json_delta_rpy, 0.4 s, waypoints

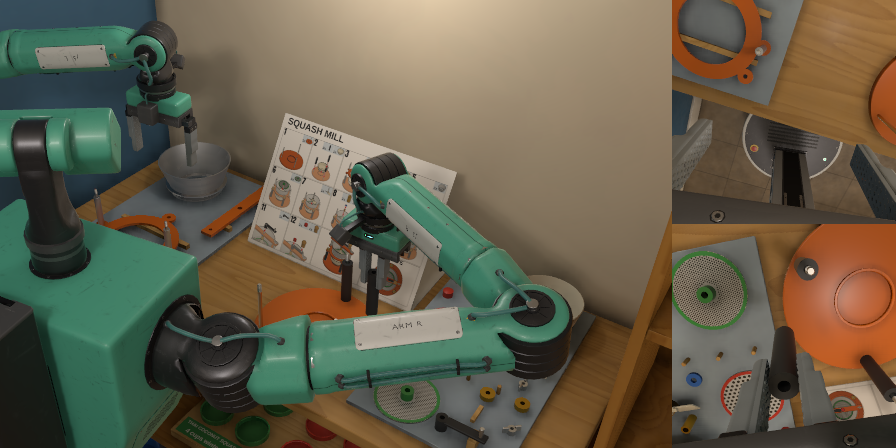R 455 -307 205, 1 -1 -100, 15 99 -1, 21. L 482 137 328, 0 0 -100, 0 -100 0, 110. Base. Camera -575 -683 1108, 74 33 -58, 42 -91 3

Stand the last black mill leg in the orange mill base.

{"right": {"position": {"x": -22.3, "y": 140.6, "z": 51.3}, "rotation": {"roll": 0.1, "pitch": 0.1, "yaw": 0.5}, "grip": 0.00}, "left": {"position": {"x": 0.1, "y": 0.6, "z": -0.3}, "rotation": {"roll": -0.1, "pitch": -0.1, "yaw": 0.0}}}
